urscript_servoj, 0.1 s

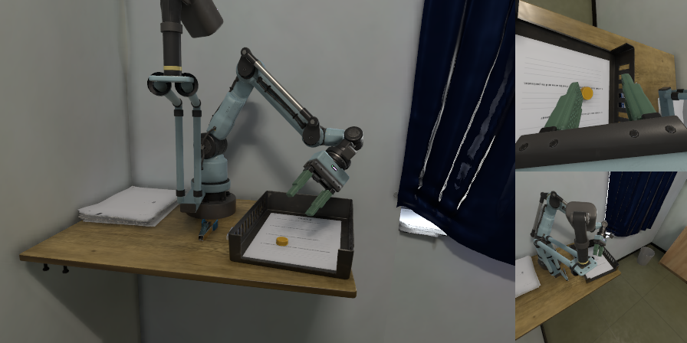R joints 23 31 131 -44 114 -132, 249 -251 119, -62 -42 -66, -73 1 69, 55. Camera 139 -1002 360, 1 97 -22, 100 0 3
servoj([0.3958, 0.5364, 2.2947, -0.7661, 1.9966, -2.3108])
rq_move(105)

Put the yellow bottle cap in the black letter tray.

halt
